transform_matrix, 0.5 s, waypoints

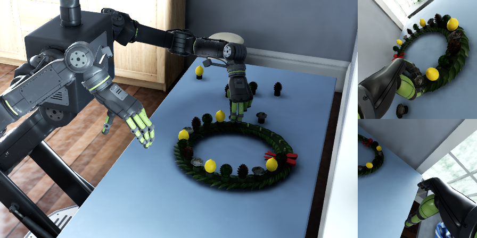R 382 -412 1075, 0 0 -100, 100 0 0, 96, tips 15 -12 123, 21 106 124, 4 106 125, -13 107 122, -28 104 102. L 523 183 835, 0 -1 -100, -45 89 -1, 30, tips 14 -23 124, 24 -68 126, 6 -68 125, -10 -43 56, -22 -42 51. Base. Camera 848 -1455 1775, -27 83 -50, 95 31 2
right matrix: 0.000 1.000 -0.004 0.382 1.000 0.000 0.000 -0.412 0.000 -0.004 -1.000 1.075; gripper: 0.096; thumb: 0.015 -0.012 0.123; index: 0.021 0.106 0.124; middle: 0.004 0.106 0.125; ring: -0.013 0.107 0.122; little: -0.028 0.104 0.102
left matrix: -0.891 -0.454 0.003 0.523 -0.454 0.891 -0.011 0.183 0.003 -0.011 -1.000 0.835; gripper: 0.030; thumb: 0.014 -0.023 0.124; index: 0.024 -0.068 0.126; middle: 0.006 -0.068 0.125; ring: -0.010 -0.043 0.056; little: -0.022 -0.042 0.051
base: 0.000 0.000 0.000

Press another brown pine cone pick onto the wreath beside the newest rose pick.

right matrix: 0.000 1.000 -0.003 0.382 1.000 0.000 -0.002 -0.412 -0.002 -0.003 -1.000 1.075
left matrix: -0.899 -0.438 0.005 0.521 -0.438 0.899 -0.012 0.185 0.000 -0.013 -1.000 0.870; gripper: 0.043; thumb: 0.015 -0.018 0.124; index: 0.023 -0.075 0.125; middle: 0.006 -0.076 0.125; ring: -0.010 -0.041 0.062; little: -0.021 -0.040 0.056
